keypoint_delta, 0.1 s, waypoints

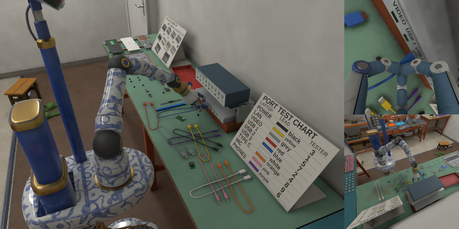R 139 860 1291, 61 78 17, 65 -36 -67, 0, tips 0 -8 133, 5 3 131, -8 6 134. Base. Camera 1722, -2 57 82, 100 3 0

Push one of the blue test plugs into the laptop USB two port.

R510499504487507511509495487t500520482i478487476m525485472 B500500500
